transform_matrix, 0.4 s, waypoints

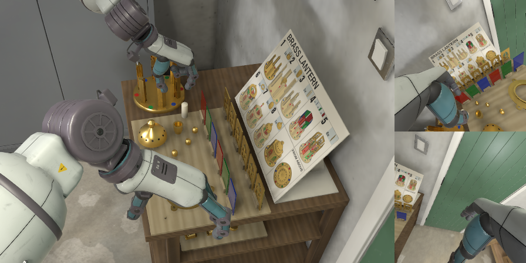R 491 -488 429, 0 -1 -100, 90 -44 0, 119, tips 21 -14 152, 30 130 154, 6 130 155. L 651 42 206, 0 1 -100, -99 13 0, 28, tips 21 -25 153, 22 -92 155, 8 -55 93. Base. Camera 382 -878 1109, 22 62 -75, 95 -32 2
right matrix: 0.442 0.897 -0.003 0.491 0.897 -0.442 -0.007 -0.488 -0.008 0.000 -1.000 0.429; gripper: 0.119; thumb: 0.021 -0.014 0.152; index: 0.030 0.130 0.154; middle: 0.006 0.130 0.155
left matrix: -0.126 -0.992 -0.002 0.651 -0.992 0.126 0.007 0.042 -0.007 0.003 -1.000 0.206; gripper: 0.028; thumb: 0.021 -0.025 0.153; index: 0.022 -0.092 0.155; middle: 0.008 -0.055 0.093
base: 0.000 0.000 0.000

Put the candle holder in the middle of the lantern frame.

right matrix: 0.442 0.897 -0.003 0.492 0.897 -0.442 -0.008 -0.488 -0.008 0.000 -1.000 0.428
left matrix: -0.557 -0.831 -0.003 0.652 -0.831 0.557 0.002 0.041 0.000 0.003 -1.000 0.155; gripper: 0.029; thumb: 0.022 -0.024 0.153
